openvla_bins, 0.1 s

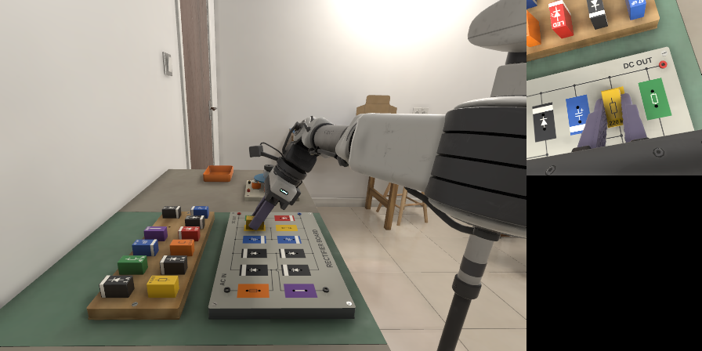R -17 101 591, -54 81 24, -1 -29 96, 19. Base. Camera 307, 1 -96 -29

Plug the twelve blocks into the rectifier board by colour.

128 128 128 128 128 128 85 128 128 128
